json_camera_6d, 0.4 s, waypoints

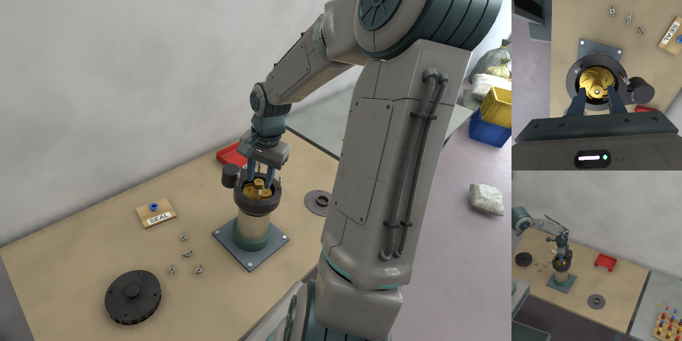R 9 23 755, -10 76 65, -88 -37 30, 38. Base. Camera 1529, 10 -75 -65
{"arm": {"position": [0.009, 0.023, 0.755], "rotation": [-0.465, 0.540, -0.702, -0.879, -0.372, 0.297], "gripper": 0.038}, "base": [0.000, 0.000, 0.000]}

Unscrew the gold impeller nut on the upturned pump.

{"arm": {"position": [0.009, 0.024, 0.756], "rotation": [-0.991, -0.022, -0.133, -0.086, -0.658, 0.748], "gripper": 0.038}, "base": [0.000, 0.000, 0.000]}
